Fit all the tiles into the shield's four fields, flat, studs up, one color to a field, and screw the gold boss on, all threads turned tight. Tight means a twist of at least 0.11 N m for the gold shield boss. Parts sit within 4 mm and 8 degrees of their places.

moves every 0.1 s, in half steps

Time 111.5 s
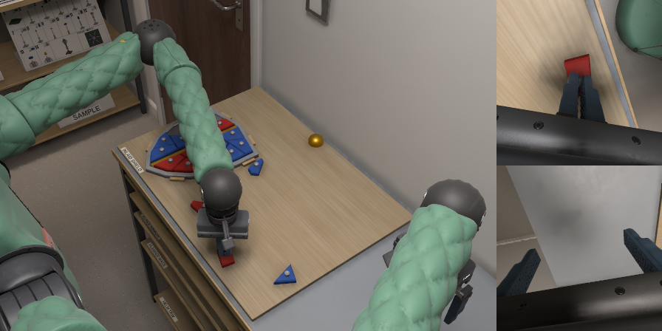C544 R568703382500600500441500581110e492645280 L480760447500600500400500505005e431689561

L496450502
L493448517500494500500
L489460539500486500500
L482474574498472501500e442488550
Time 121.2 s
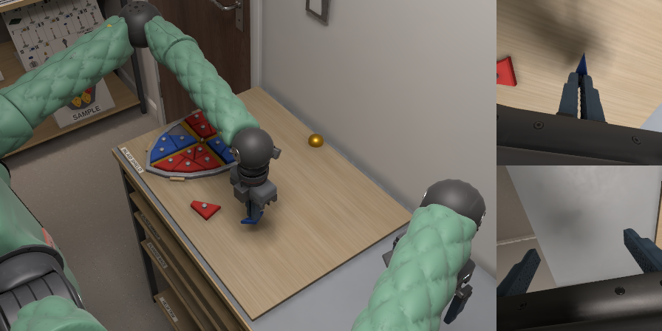C544 R568703382500600500441500581110e492645280 L495750468500600500562500421005e420680569

L438498608500548500500
L438498606500546500500
L438498608500546500500
L438498606501546502500e399510554
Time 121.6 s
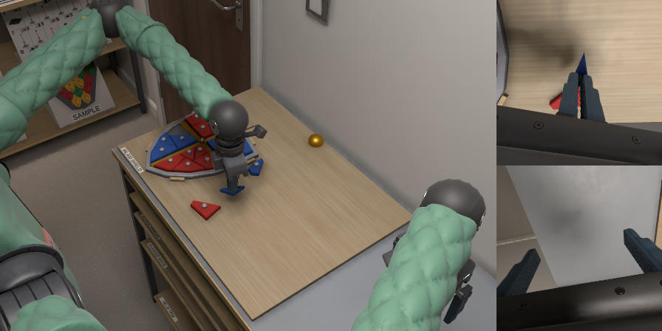C544 R568703382500600500441500581110e492645280 L482750492501600500531499405006e397683585

L438498603501546502500
L440496603500544500500
L438498603500546500500
L438498608500546500500e388516535
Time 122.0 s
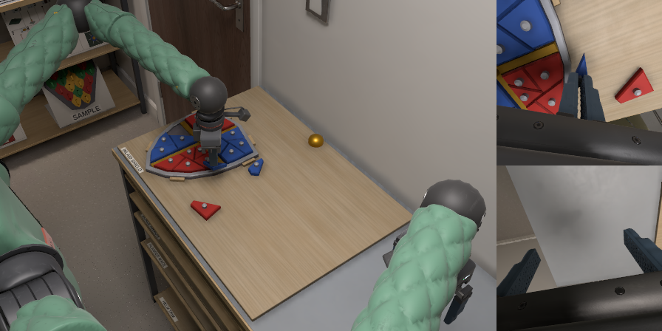C544 R568703382500600500441500581110e492645280 L469750514500600500497500400006e373686595

L437498609500546500500e389510525
L439496605502546499500
L438498606503546501500
L438498603501546502500
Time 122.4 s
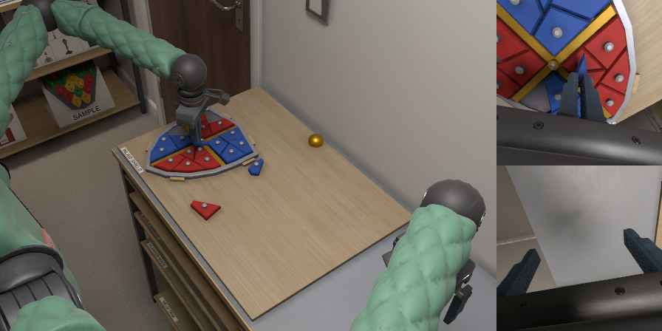C544 R568703382500600500441500581110e492646280 L456750538500600500463500407006e347688601

L441504600500544500500e406516505
L454508577500534500500e429510502
L470510551500522500500e460510500
L487520522e491512500
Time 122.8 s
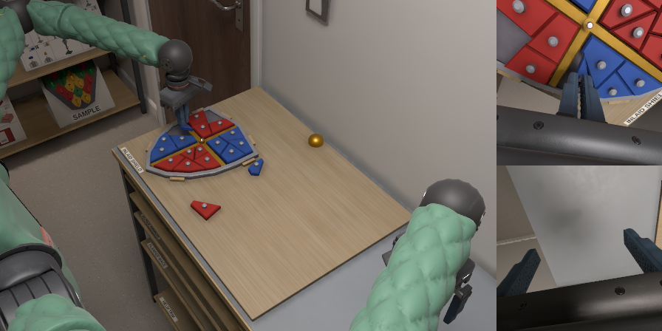C544 R568703382500600500441500581110e492646280 L447752555500600499440500420006e329691601

L496522506
L499514498502500499500
hold
hold
